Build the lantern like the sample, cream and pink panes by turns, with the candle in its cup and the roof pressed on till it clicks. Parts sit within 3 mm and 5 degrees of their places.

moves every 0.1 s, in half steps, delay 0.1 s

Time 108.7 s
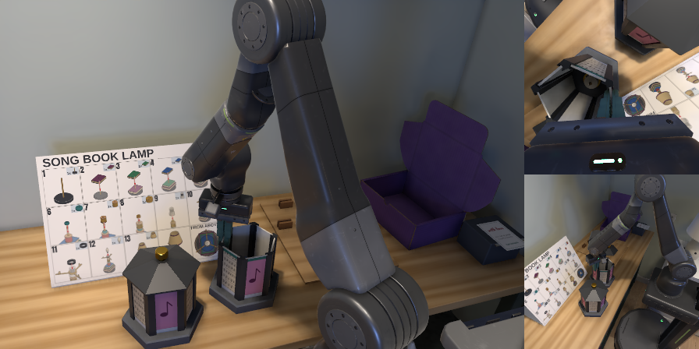C531 R494678466500600501402500518002e510540420

hold
R502498498
hold
hold
hold
R502498500500500500514
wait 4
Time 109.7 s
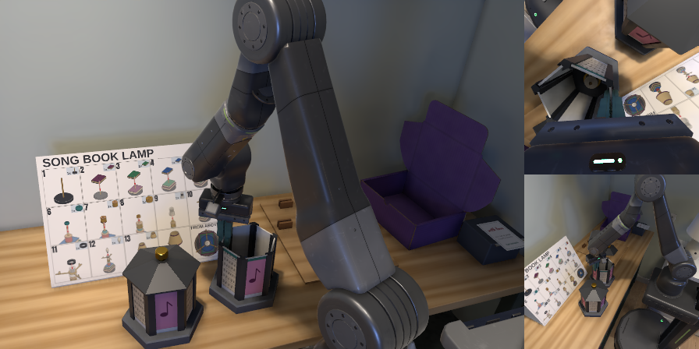C531 R494678466500600501402500518011e510540420

R500500498
R500492498
R500476498
R502460498500500502540
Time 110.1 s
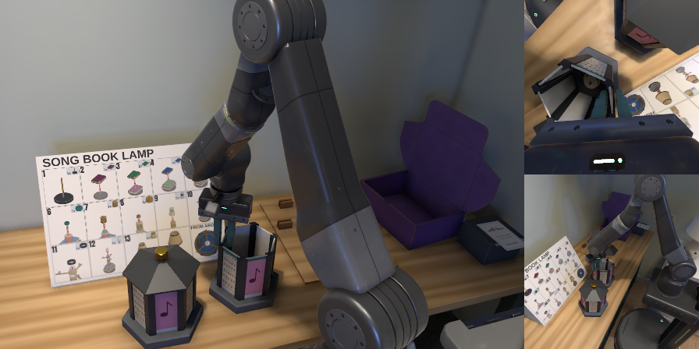C531 R494677466500600501402500518016e510540420

R504456498
R508458501
R521464513500498500500
R538468526500496500500
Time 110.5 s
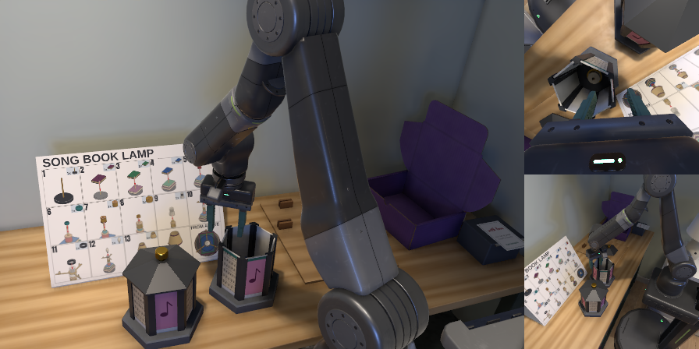C531 R495668467499600501402499518056e515536415

R561468540500494500500
R576470551500492500500
R586478556500490500500
R590488556500488498500
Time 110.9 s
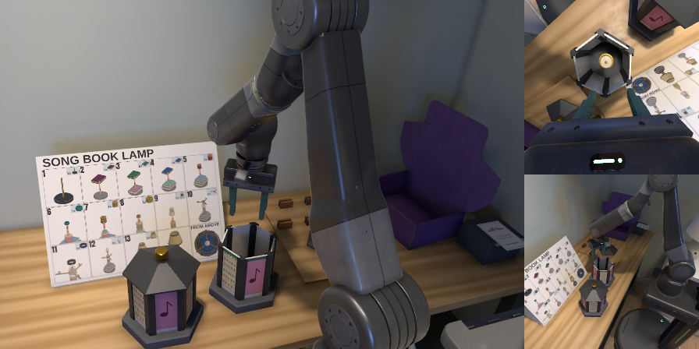C531 R508662476499600500401499513056e523534416

R594500554500484498500
R594510554500482500500
R594520550500480500500
R593524548500478498500
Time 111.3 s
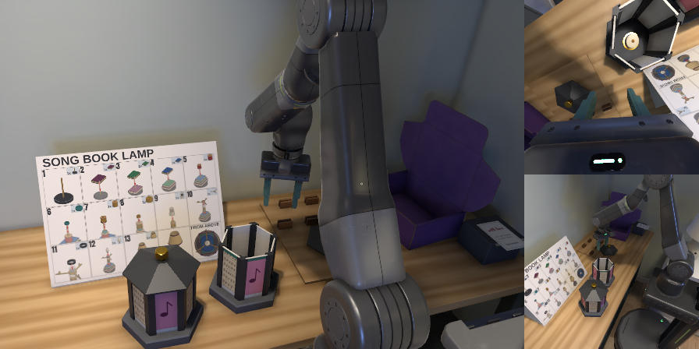C531 R528663488499600500400499501056e531535424

R591530546502478498500
R589536544502478500500
R587544542500480500500
R585550540500482500500
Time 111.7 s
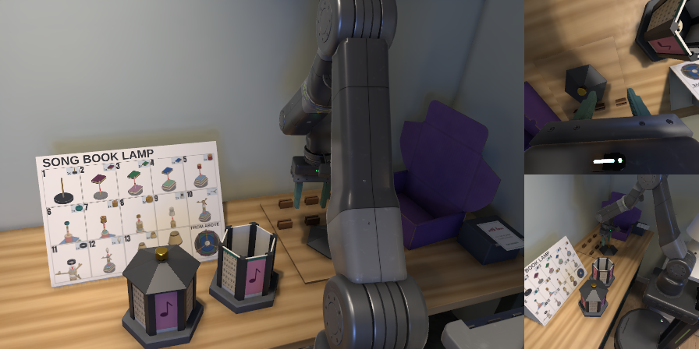C531 R547670498499600500401499485056e539541435

R577560539500484498500
R566566534502486498500
R552570525502490500500
R537564516502494500500
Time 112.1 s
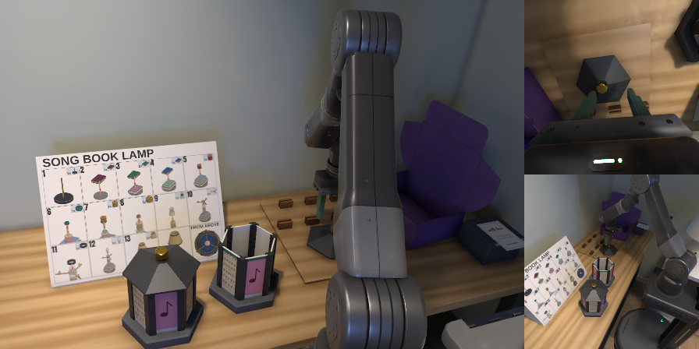C531 R561682505500600499403499475056e547552448

R521550509
R506530502
R500512498
hold
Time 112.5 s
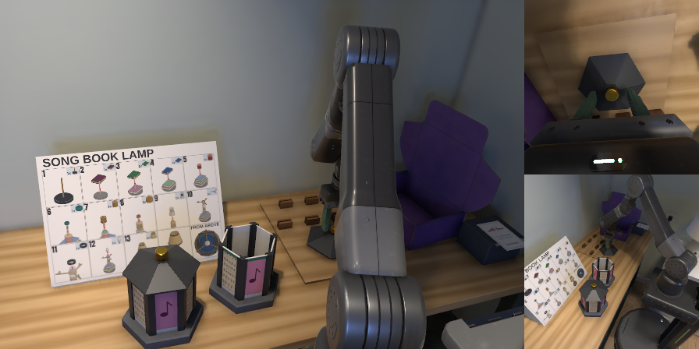C531 R567693508499600500404499472056e551560455

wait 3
R498498498
hold
R498498498500498500500
hold
R498498498500500500500
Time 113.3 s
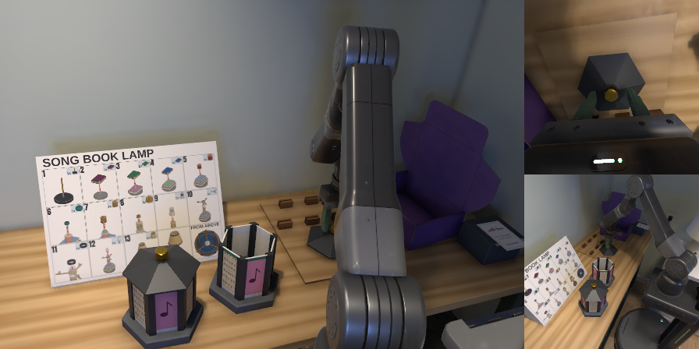C531 R567693508500600500404500471056e550560455

hold
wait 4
R502510498500500500482
R504518496500500498460
R502514496500500498460
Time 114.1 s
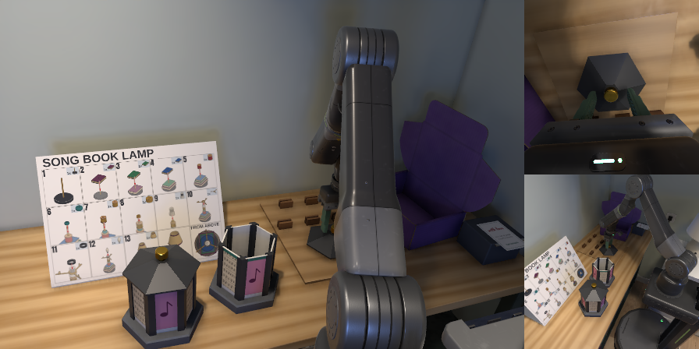C531 R567694508500600500404499472056e550560456

R500504496502500500460
R500498498502500500461
R500498498
hold
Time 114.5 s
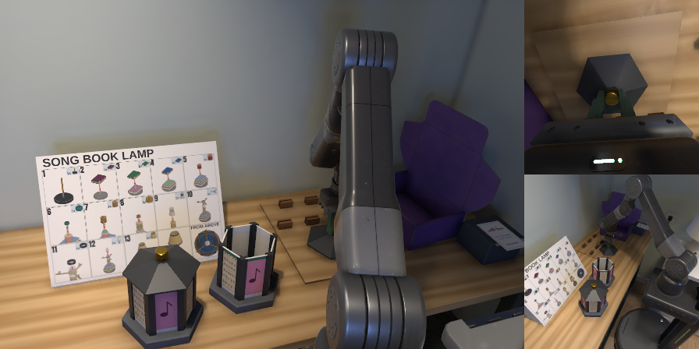C531 R567696508500600500404500472024e550562456

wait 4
R498478498
R498454498
R491428493
R483412487
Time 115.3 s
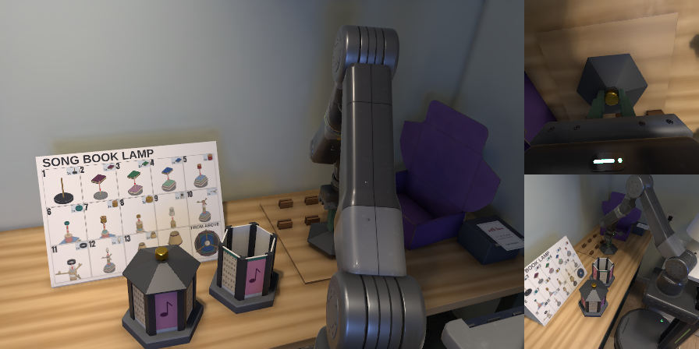C531 R567692508500600500404500472024e550559454

R466404478500498500500
R452408469500496500500
R439418460
R433426454500498500500
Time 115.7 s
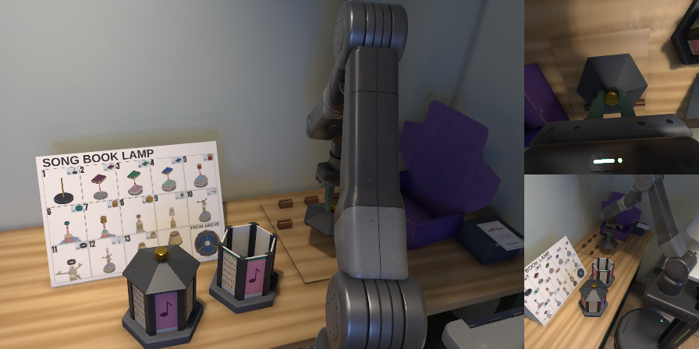C531 R561673504500600500405501470024e547546442

R424438449498498500500
R418450445
R414462444
R412470442500498502500
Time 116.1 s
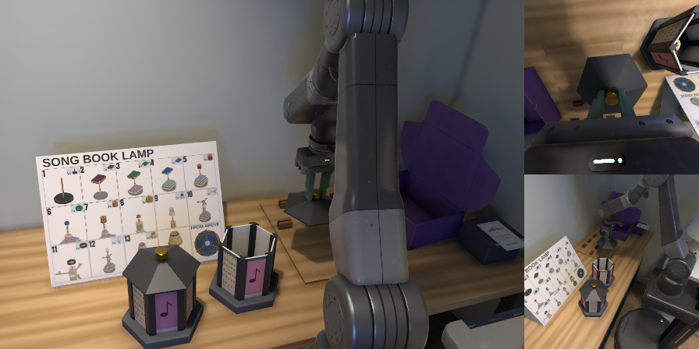C531 R545660494501600500405501469024e540536428

R410476440
R408480440
R408486438
R412490440
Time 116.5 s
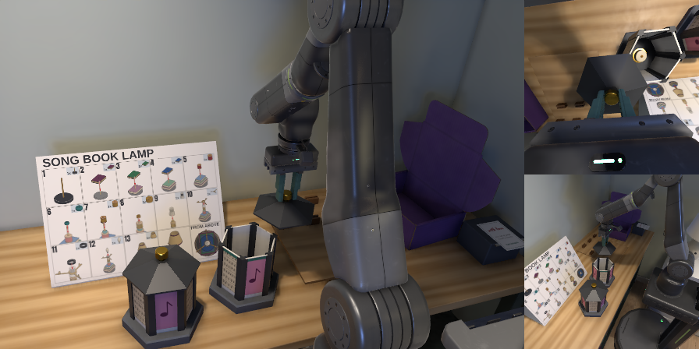C531 R525654482500600500405500468024e533531416

R422496447
R435504456
R458512471
R479516483
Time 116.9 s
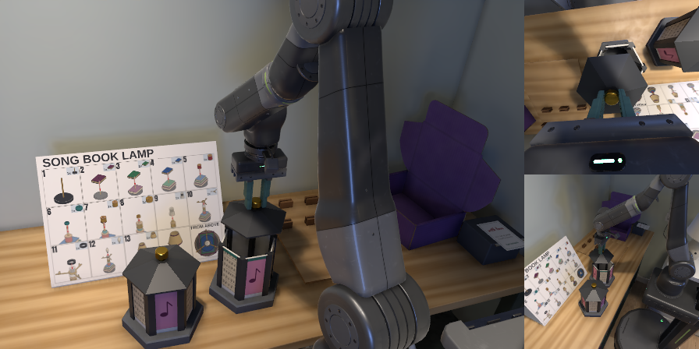C531 R508654470500600500405500468024e527529409

R494510494
hold
R500498498
hold
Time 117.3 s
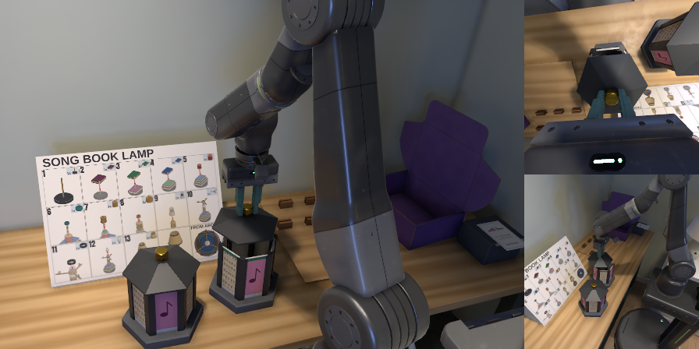C531 R505656469500600500405500468024e525530409

hold
hold
R504500500
hold
